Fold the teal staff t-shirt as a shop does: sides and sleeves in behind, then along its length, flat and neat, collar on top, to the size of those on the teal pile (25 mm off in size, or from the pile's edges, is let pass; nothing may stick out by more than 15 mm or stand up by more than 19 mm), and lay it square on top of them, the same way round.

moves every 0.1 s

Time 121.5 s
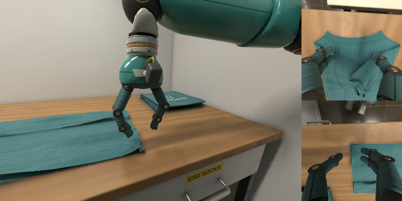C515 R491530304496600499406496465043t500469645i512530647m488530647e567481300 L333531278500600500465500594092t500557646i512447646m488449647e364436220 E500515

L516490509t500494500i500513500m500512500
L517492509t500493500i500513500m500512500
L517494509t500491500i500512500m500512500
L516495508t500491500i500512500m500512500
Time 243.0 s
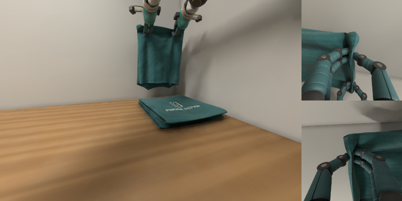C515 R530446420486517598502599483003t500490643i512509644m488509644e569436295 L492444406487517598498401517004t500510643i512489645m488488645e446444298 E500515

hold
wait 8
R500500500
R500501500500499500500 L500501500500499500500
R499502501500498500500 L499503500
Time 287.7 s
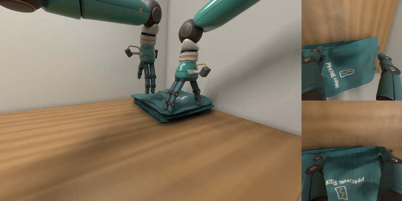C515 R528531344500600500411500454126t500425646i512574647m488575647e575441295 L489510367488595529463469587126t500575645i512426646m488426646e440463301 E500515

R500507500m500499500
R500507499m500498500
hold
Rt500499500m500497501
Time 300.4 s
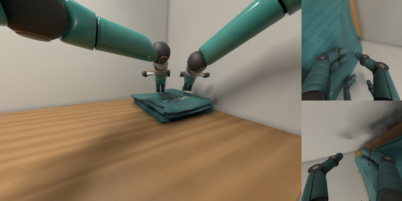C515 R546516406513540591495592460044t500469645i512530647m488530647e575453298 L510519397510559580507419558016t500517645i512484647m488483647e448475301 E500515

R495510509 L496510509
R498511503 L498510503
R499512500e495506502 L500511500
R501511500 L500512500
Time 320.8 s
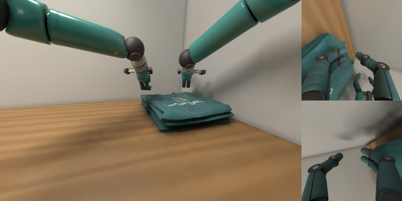C515 R550512413529541587487591462044t500469645i512530647m488530647e564457301 L492514391519555581512416553020t500519645i512482647m488482647e423472300 E500515

L485499487505511498500
L483499485505512498500t500504500i500496500m500496500
R500500500 L480501483505512498500
L479503482506513497500t500503500i500496500m500496500
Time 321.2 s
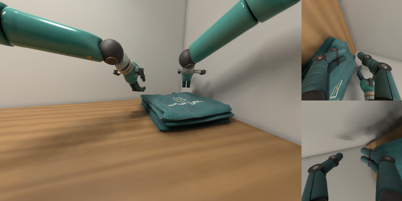C515 R550512413529541587487591462044t500469645i512530647m488530647e564457301 L485514384535547581518412544028t500523645i512478647m488478647e406473295 E500515

L479507481507514496500t500503500i500497500m500496500e460509479
L480509481508514495500t500504500i500496500m500496500e463516477
L482511483508514495500t500504500i500496500m500496500e469525476
L484514485507513495500t500503500e475530477
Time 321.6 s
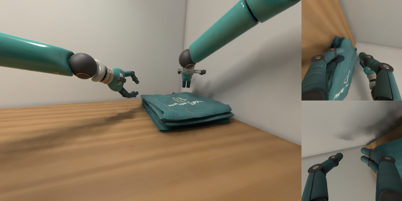C515 R550512413529541587487591462044t500469645i512530647m488530647e564457301 L477517376554535576520406529036t500527645i512474647m488474647e391480285 E500515

L489516488507511495500t500503500i500497500m500497500e483532479
L493518490506509495500t500503500i500497500m500497500e490535482
L496516493506508495500
L497518495505507495500t500503500i500497500m500497500
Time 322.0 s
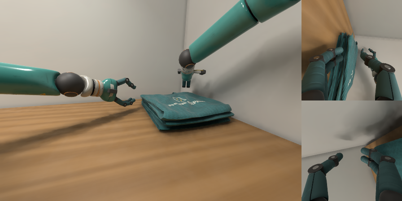C515 R550512413529541587487591461044t500469645i512530647m488530647e564457301 L474525372566524571516403518042t500530645i512471647m488471647e385493277 E500515

L499513497505505496500t500502500
L500512498503504497500
L500508499502503498500
L500505499501502498500
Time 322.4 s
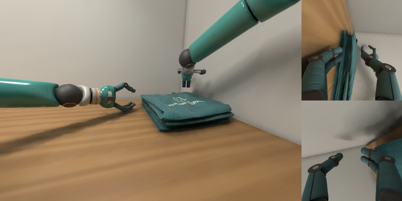C515 R550512413529541587487591462044t500469645i512530647m488530647e564457301 L474529371571518568513402512045t500532645i512469647m488469647e386500275 E500515

hold
hold
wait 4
L500499500
hold
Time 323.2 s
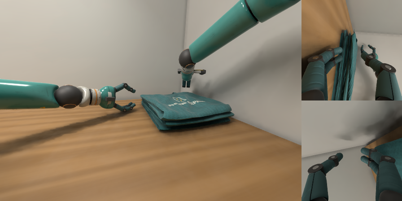C515 R550512413529541587487591461044t500469645i512530647m488530647e564457301 L474529371571517568512402512045t500532645i512469647m488469647e386501274 E500515

hold
hold
R503500495500501500500e500494500
R506500490500502500500
R508500486500504500500
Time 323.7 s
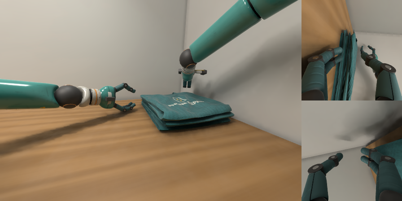C515 R551512411530541586486591462044t500469645i512530647m488530647e565455300 L474529371571517568512402512045t500532645i512469647m488469647e386501274 E500515

R510502484500505500500 L500501500
R509502485500504499500
R508501487500504499500
R505502491500505500500
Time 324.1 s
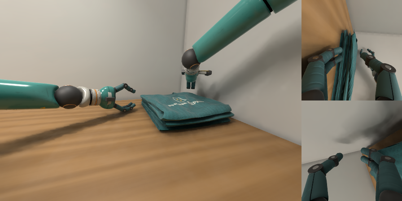C515 R555513404536540584484592463044t500469645i512530647m488530647e568452299 L474529371571518568512402512045t500532645i512469647m488469647e386501274 E500515

R503503495500505500500
R501506497
R500508499
R500512500
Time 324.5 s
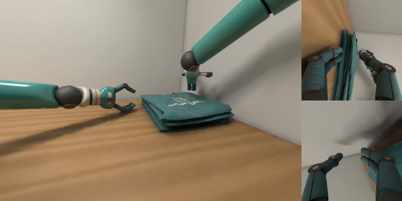C515 R556515403540540583483592464044t500469645i512530647m488530647e568453300 L474529371571518568512402512045t500532645i512469647m488469647e386501274 E500515

R500515501
R500518500
R500517500
R500513500
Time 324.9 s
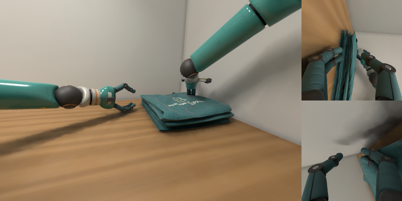C515 R556522403540540583483592464043t500469645i512530647m488530647e567458301 L474529371571518568512402512045t500532645i512469647m488469647e386501274 E500515

R500509500
R500506500
Rm500503500
Ri500502500
Rm500505500
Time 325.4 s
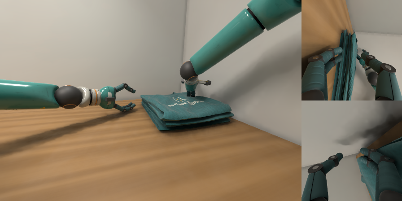C515 R556524403539541582482591463041t500469645i512528647m488527646e567459301 L474529371571517568512402512045t500532645i512469647m488469647e386501275 E500515

R500504500500500500500
Ri500503500m500506500
Rm500507500
hold
Ri500503500m500508501
R500504500i500503500m500508501
R500502500i500503500m500508501
R500499500i500503500m500508501
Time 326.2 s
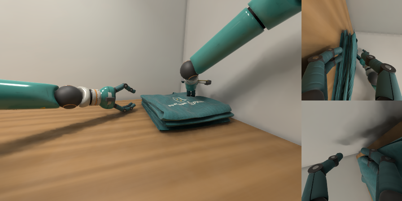C515 R556523403539541582482591463043t500469645i512530646m488529646e567459301 L474529371571517568512402512045t500532645i512469647m488469647e386501275 E500515

R500494500m500508501
R500489500
R500486500
R500484500i500499500m500501500
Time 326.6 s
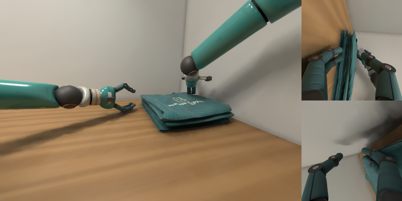C515 R556519403539541582482591463047t500469645i512532646m488536647e568456300 L474529371571517568512402512045t500532645i512469647m488469647e386501274 E500515

R500485500i500498500m500496499e499487498
R500486500m500495499e499489499
R499491500
Rm500497500
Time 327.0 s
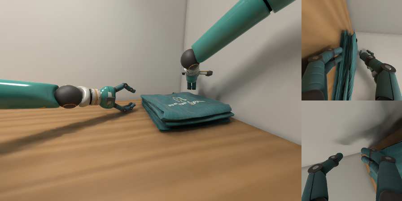C515 R556513403539541583483591463044t500469645i512530646m488531646e568452300 L474529371571518568512402512045t500532645i512469647m488469647e386501274 E500515

hold
hold
B499500500
B491498500
B478494500
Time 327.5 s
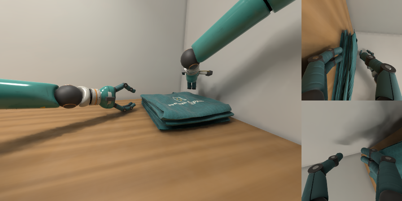C515 R556514403539541582483591463044t500469645i512530646m488530646e568452299 L474529371571518568512402513045t500532645i512469647m488469647e386501274 E500515

L501498497501500500500 B463491500
B452488500
B446486500
B447486500
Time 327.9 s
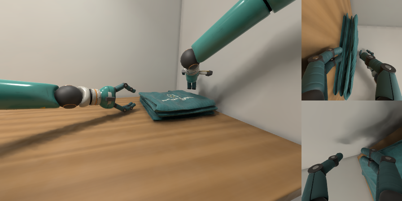C515 R556513403539540582483591463044t500469645i512530646m488530646e568452300 L474529371572517568512401512045t500532645i512469647m488469647e386501274 E500515

B454488500
B465491500
B479495500
hold
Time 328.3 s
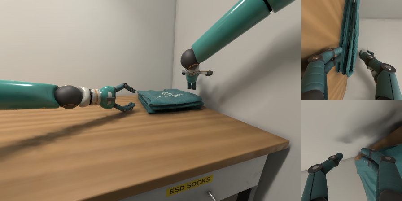C514 R556513403539540583482592464044t500469645i512530646m488530646e568452300 L474528371571517568512401511045t500532645i512469647m488469647e386502275 E500515

hold
hold
hold
hold
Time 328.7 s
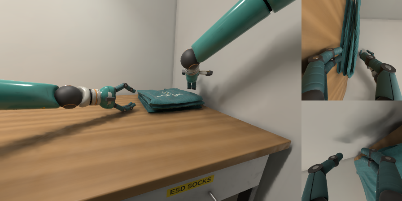C515 R556514403539541582483591463044t500469645i512530646m488530646e568452299 L474529371571517568512401512045t500532645i512469647m488469647e386501274 E500515

hold
hold
L500498501t500499500i500501500m500501500
L500494501499499501500
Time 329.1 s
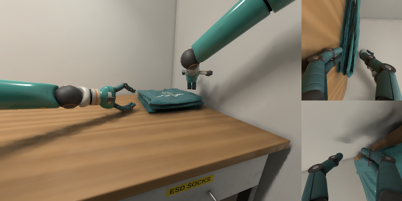C515 R556514403539541582483591463044t500469645i512530646m488530646e568452300 L474528371571517568512401512045t500532645i512469647m488469647e386501274 E500515

L501490502
L502486504498498502500
L503483506497497502500
L505481508497497503500e502484509
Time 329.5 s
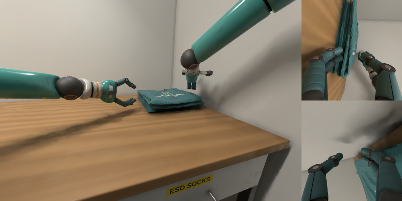C515 R556514403539541582483591463044t500469645i512530646m488530646e568452300 L475523373569521569514402515044t500531645i512470647m488470647e386495277 E500515

L507483510497496503500e506486510
L509485511497496504500e509486512
R500499503 L511487514497496504500e513490513
R499501505 L513492516496495503500e517495515
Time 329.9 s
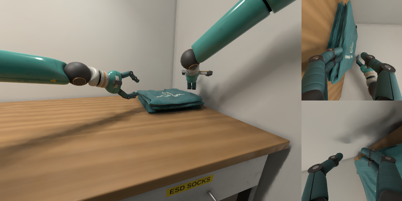C515 R556514403539541582483591463044t500469645i512530646m488530646e568452300 L478517378563528572519404521044t500531645i512470647m488470647e390490282 E500515

R497500509 L517493520496494503500
R496501513 L520496523496493503500
R496501516 L522496524496493503500
R496502518 L522497523496494503500
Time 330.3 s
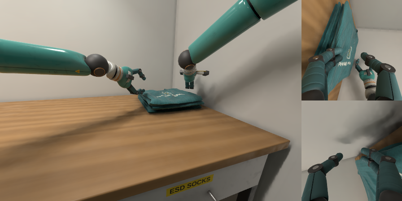C515 R555514409540541582483591463044t500469645i512530646m488530646e563456301 L486514387555535576520406528044t500531645i512470647m488470647e401488290 E500515

R496502517 L519498520497495503500
R496504514 L515500516498495502500
R497504510 L511506512498496502500
R498505506 L508511509
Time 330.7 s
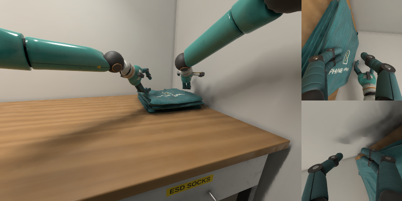C515 R553515415539541582482591463044t500469645i512530646m488530646e557464302 L493515395549540578521408534044t500531645i512470647m488470647e413487295 E500515

R499506503 L504513505499499500500e509503502
R499510501 L502513501e505504500
R500512501 L500511500e502506499
R500513500 L500512500e502507499
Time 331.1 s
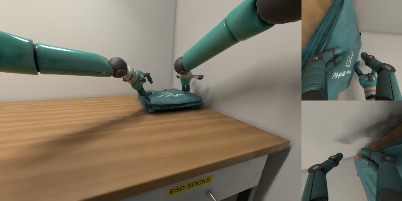C515 R553519416539540583483591464044t500469645i512530646m488530646e555468302 L494520396548540578521409535043t500531645i512470647m488470647e416489296 E500515

R500515500 L500512500
R501510501 L500510500
R500509500 L500510500i500497500m500497500
R500507501 L501509500i500495500m500495500
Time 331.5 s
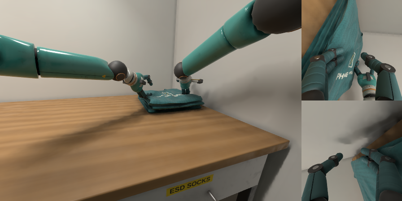C515 R553523416539540583483592464042t500469645i512530646m488528646e554472302 L494522396548540578521409534039t500531645i512475646m488475646e416490296 E500515

R500506501 L501509501m500493500
Rm500503500 Li500492500m500491501
L501508501i500491501m500490501
Rm500505501 Li500490501m500489501
Rm500506501 Li500489501m500488501
